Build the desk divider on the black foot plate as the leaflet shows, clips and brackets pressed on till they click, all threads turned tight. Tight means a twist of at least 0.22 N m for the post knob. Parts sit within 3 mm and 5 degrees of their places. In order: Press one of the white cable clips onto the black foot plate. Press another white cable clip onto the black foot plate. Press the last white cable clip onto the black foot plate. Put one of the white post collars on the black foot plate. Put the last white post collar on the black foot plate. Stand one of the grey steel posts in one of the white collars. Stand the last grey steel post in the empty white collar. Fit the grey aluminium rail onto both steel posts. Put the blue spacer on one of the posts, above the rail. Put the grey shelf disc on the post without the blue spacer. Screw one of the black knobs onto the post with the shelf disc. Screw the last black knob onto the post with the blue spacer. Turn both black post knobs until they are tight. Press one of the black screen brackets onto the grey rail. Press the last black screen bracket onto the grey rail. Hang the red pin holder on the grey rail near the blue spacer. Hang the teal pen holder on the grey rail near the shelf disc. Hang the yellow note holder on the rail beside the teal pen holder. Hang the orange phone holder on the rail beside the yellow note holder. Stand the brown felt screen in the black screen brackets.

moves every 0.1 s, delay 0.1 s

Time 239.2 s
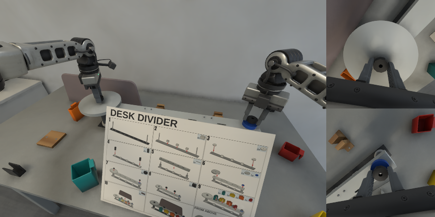C538 R581586346500600499572500430033e600543277 L429586381499600500514500401033e410523312 E514538

R500499502501556499500 L501499501500555500500
R500499502501556500500 L501499501500555500500
R500499502501555500500e497506501 L501499501499554500500
R500499502500555500500 L501499501499554500500
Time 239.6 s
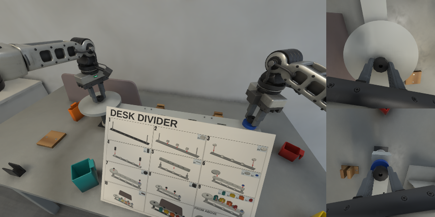C538 R581586346500600500498500400033e599544277 L430586381499600500437500422033e410524311 E514538

R500499501500555500500 L501499500499555500500
R500499501501555500500 L501499500499555500500
R500499501501552500500 L501499500499551500500
R500499501500533500500 L501499500500532500500
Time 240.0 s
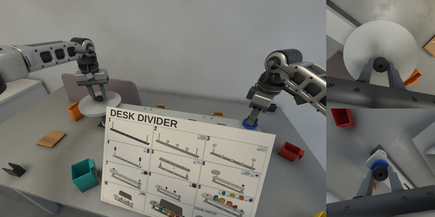C538 R581586346500600500426500432033e598547277 L430586381500600500400500492033e410525311 E514538

L500499500500512500500
hold
R500499501501500500500
hold
hold
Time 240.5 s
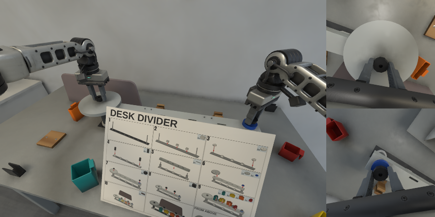C538 R581586346500600500415500448033e598548278 L430586381500600500401500511033e410526311 E514538

hold
hold
hold
L500498500
hold
hold
R500499500501500500511 L500498499500500500511
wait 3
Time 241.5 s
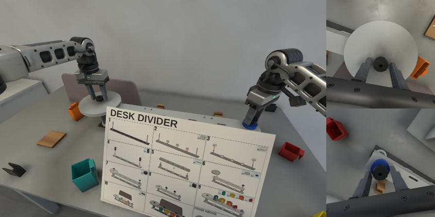C538 R581586346500600501414501448044e598548278 L430585381500600500401500511044e410526311 E514538

R500501500499487500500 L500501500500488500500
R500500500499466500500 L500501500500466500500
R500499501500451500500 L500500500500451500500e502497502
R500500500500447500500 L500500500500447500500
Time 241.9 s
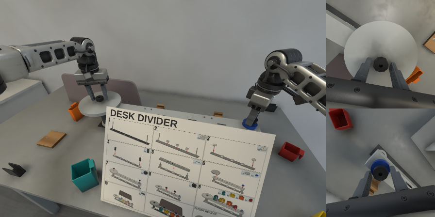C538 R581586346500600500436500423044e598547278 L430586381500600500402500478044e410525311 E514538

R500500500500446500500 L500500500500446500500
R500500500500446500500 L500500500500446500500
R501500500500446500500 L500500500500446500500
R501500500500446500500 L500500500500446500500e502495501
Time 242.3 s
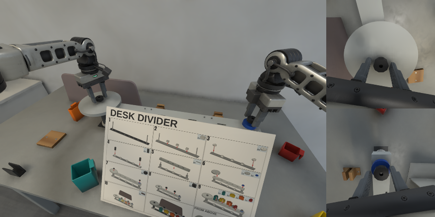C538 R581586346500600500511500401044e599545278 L430586381500600500448500415044e410525312 E514538

R500500500500446500500 L500500500500446500500
R500500500500446500500 L500499500501446500500
R500500500500446500500 L499500500501446500500
R500499500500446500500 L499500500500446500500
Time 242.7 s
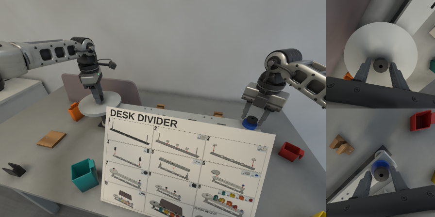C538 R581586346500600500579500439044e599543277 L430586381500600500526500403044e411523312 E514538

R500500500500446500500 L500500500500446500500
R500500500500446500500 L501500500500446500500
R500500500500446500500 L500500500500445500500
R500499500500446500500 L500500500500445500500
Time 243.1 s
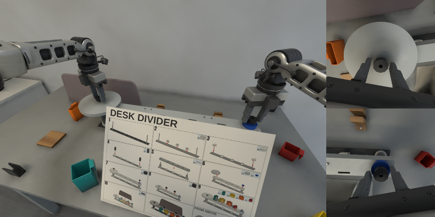C538 R581586346500600500599500515044e600541277 L430586381500600500588500452044e411523312 E514538

R500500500500446500500 L500500500500446500500e501495499
R500500500500446500500 L500500500500446500500
R500500500500446500500 L500500500500446500500
R500500500500446500500 L500500500501446500500
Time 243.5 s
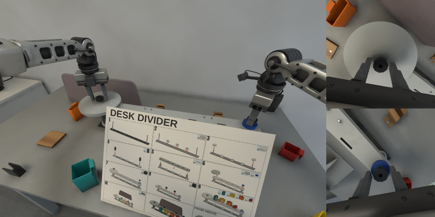C538 R581586346500600500557500582044e600540277 L430586381500600500595500530044e411522312 E514538

R500500500500446500500 L500500500500446500500
R500500500500446500500 L500500500500446500500
R500500500500446500500 L500500500500446500500
R500500500500446500500 L500500500500446500500e502495500
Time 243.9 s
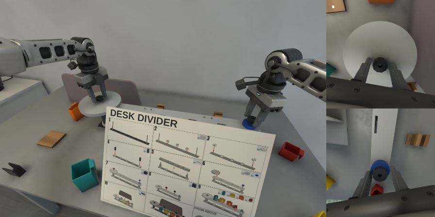C538 R581586346500600500481500598044e601538277 L430586381500600500544500590044e411521312 E514538

R500500500500446500500 L500500500500446500500
R500500500500446500500 L500499500500446500500
R500500500500446499500 L500500500500446500500
R500500500500445499500 L500500500500446500500
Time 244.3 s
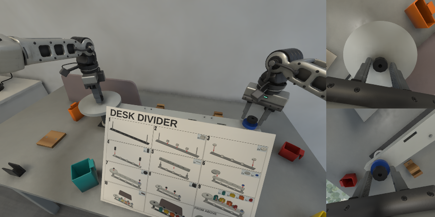C538 R581586346500600501416500554044e601537277 L430585381500600500466500594044e412519312 E514538

R500500500499457500500 L500500500500458500500
R500500500499480500500 L500500500500479500500
R499500500500495500500
R500500500
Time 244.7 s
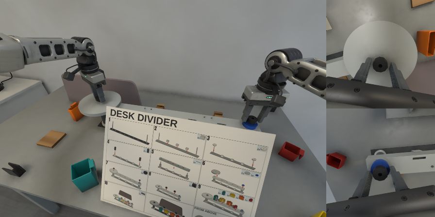C538 R581586346500600500400500508044e601537277 L430585381500600500425500567044e412519312 E514538

R501500500500500500484 L500500500500501500484
hold
L500500500
R499500500
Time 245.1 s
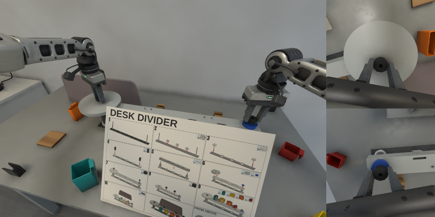C538 R581586346500600500400500508032e601537277 L430585381500600500426500567032e412519312 E514538

R499500500500512500500 L500500500500512500493
R499500500500534500493 L500500500500533500504
R499500500500549500504 L500500500500549500500
R499500500500553500500 L500500500500554500500e500500500
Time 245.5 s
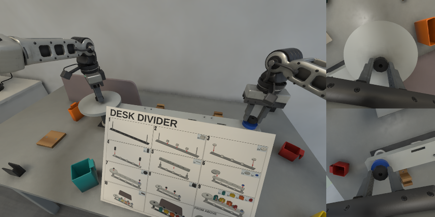C538 R581586346501600500408500539032e601537277 L430585381500600500451500587032e412519312 E514538

R499500500500554500500 L500500501500554500500
R498500500500554500500e499505499 L500500501500554500500
R498500500500554500500 L499500501500554500500
R498500501501554500500 L499500501500554500500
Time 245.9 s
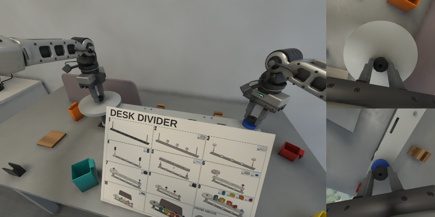C538 R581586346501600500464500593032e601538277 L430586381500600500529500596032e411520312 E514538

R498500501501554500500 L499500501500554500500
R498500501500554500500 L500500501500554500500
R498500502501555500500 L500499501500554500500
R498500502501555500500 L500499501500554500500
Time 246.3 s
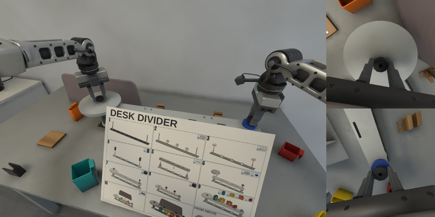C538 R581586346501600500543500590032e601539277 L430586381500600500589500545032e411522312 E514538

R498500502501554500500 L500499501500554500500
R498500502501554500500 L500499501500554500500
R498500503501554500500 L500499501500554500500e501500501
R499500503501554500500 L500499501500554500500
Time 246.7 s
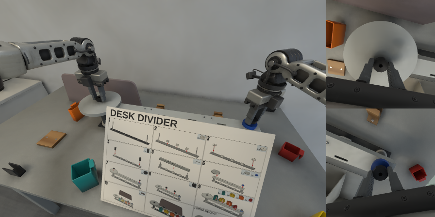C538 R581586345500600499595500532032e600541277 L430586380500600500594500467032e410523312 E514538

R499500503501554500500 L500499501500555501500
R499499503501555500500 L500499501500555501500
R499499503501555499500 L500499501500554500500
R500499503501554499500e497507500 L500499501500554500500
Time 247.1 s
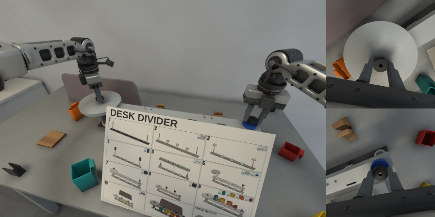C538 R581586345500600499588500453032e600542277 L430586380500600500541500409032e410524311 E514538

R500499503501554499500 L500499501500554500500
R500499503501554499500 L500499501500554500500
R500499502501554499500 L500499501500554500500e501497500
R501499502501555499500 L500499501500554500500
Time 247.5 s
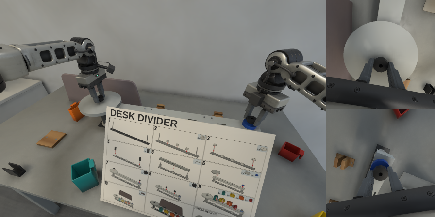C538 R580586346500600500528500404032e599545277 L430586381500600500463500407032e410525312 E514538

R501499502500555499500 L500499500500554500500
R501499502500554500500 L500499500500554500500
R501499501500554500500 L500499500500555500500
R501499501500555500500 L500499500500555500500
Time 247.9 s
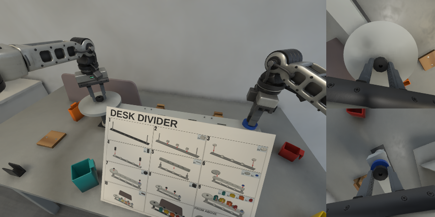C538 R581586346500600500450500413032e598546277 L430586381500600500407500462032e410525311 E514538

R500499501500543500500 L500499500500542500500
R500499500500521500500 L500499500500520500500
R500499500
hold
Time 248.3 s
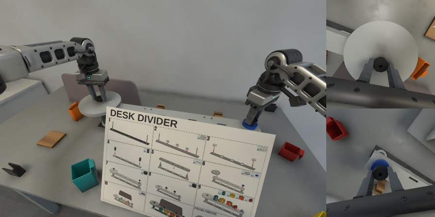C538 R581586346500600500415500447032e598548278 L430586381500600500401500510032e410525311 E514538

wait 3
R500498500
hold
hold
R500498499500500500512 L500499500500500500512
hold
hold
R500500500
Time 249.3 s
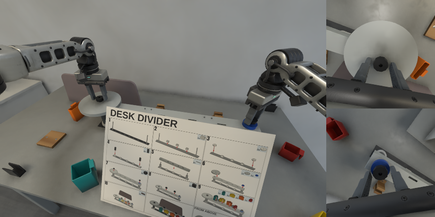C538 R581585346500600500415500447044e598548278 L430586381500600500400500510044e410525311 E514538

R500500500500488500500 L500501500500488501500
R500500500500466500500 L500500500500467500500
R500500500500451500500 L500500500500452500500
R500500500500447500500 L500500500500447500500e501495499
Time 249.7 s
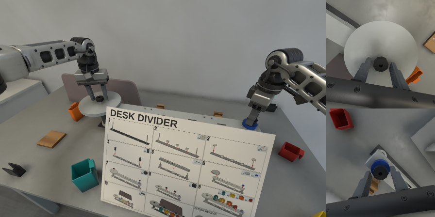C538 R581585346500600500437500423044e598547278 L430586381500600500402500478044e410525311 E514538

R501500500500446500500 L500500500500446500500
R501500500500446500500 L500499500500446500500
R500500500500446500500 L500500500500446500500
R499500500500446500500 L500500500500446500500
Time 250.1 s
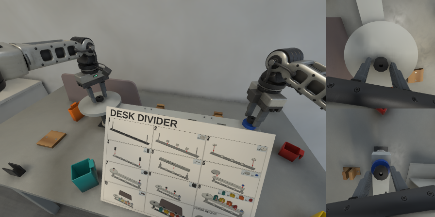C538 R581585346500600500512500401044e599545277 L430586381499600500448500415044e410524312 E514538

R500500500500446499500 L500500500501446500500
R500500500500446500500 L500500500501446500500
R500500500500446500500 L500500500500445500500
R500500500500446500500 L500500500500445500500
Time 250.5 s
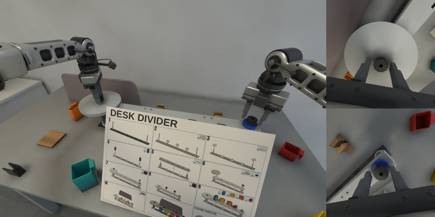C538 R581585346500600500580500440044e600543277 L430586381500600500526500403044e410524311 E514538

R500500500500446500500 L500500500500446500500e501495499
R500500500500446500500 L500500500500446500500
R500500500500446500500 L500499500501446500500
R500500500500446500500 L500500499500446500500
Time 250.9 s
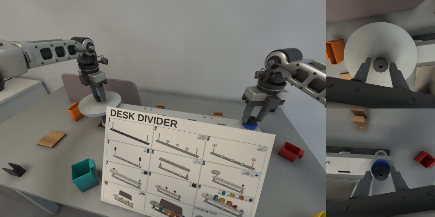C538 R581586346501600500599499516044e600541277 L430586381500600500588500452044e411523312 E514538

R500499500500446500500 L499500500500446500500
R500500500500446500500 L500500500500446500500
R500500500500446500500 L500500500500446500500
R500500500500446500500 L500500500500446500500e501496499
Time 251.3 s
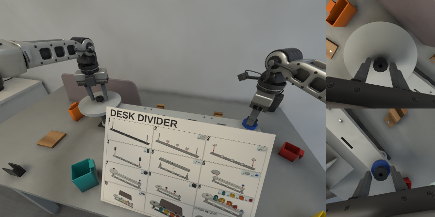C538 R581586346500600500557500582044e601540277 L430586381500600500595500530044e411522312 E514538

R500500500500446500500 L500500500500446500500
R500500500500446500500 L500500500500446500500
R500500500500446500500 L500500500500446500500
R500500500499446500500 L500500500500446501500
